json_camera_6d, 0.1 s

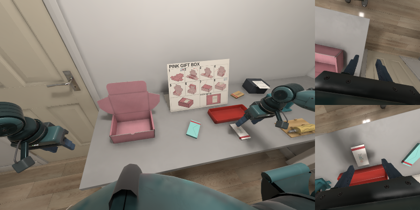R 437 87 562, -6 62 79, -98 11 -16, 80. L -347 157 420, -2 60 80, -99 11 -11, 50. Base. Head -11 43. Camera 554, 0 -73 -68
{"right": {"position": [0.437, 0.087, 0.562], "rotation": [0.182, 0.781, -0.598, -0.981, 0.106, -0.160], "gripper": 0.080}, "left": {"position": [-0.347, 0.157, 0.420], "rotation": [0.158, 0.791, -0.591, -0.987, 0.113, -0.112], "gripper": 0.050}, "base": [0.000, 0.000, 0.000], "head": [-0.199, 0.752]}

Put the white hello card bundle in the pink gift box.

{"right": {"position": [0.458, 0.089, 0.561], "rotation": [0.183, 0.769, -0.613, -0.982, 0.109, -0.157], "gripper": 0.080}, "left": {"position": [-0.347, 0.157, 0.420], "rotation": [0.158, 0.791, -0.591, -0.987, 0.113, -0.112], "gripper": 0.050}, "base": [0.000, 0.000, 0.000], "head": [-0.199, 0.752]}
